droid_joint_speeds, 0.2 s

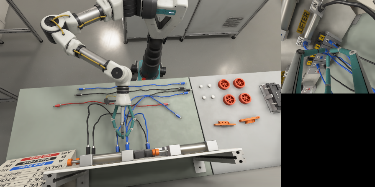R joints 102 55 -98 119 -151 60 79, 713 -169 148, 90 7 -42, -42 -4 -91, 20, tips 0 -18 198, 12 7 197, -16 9 197. Torso joints 291. Base. Camera 797 -125 904, -38 3 -93, -6 100 6

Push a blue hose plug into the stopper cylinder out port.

[-0.03, 0.22, -0.08, -0.17, 0.09, -0.54, -0.31, 0.80, 0.000, 0.000, 0.000, 0.000, 0.000, 0.000, 0.006, -0.004, 0.002, 0.008, 0.000, 0.000, 0.00]
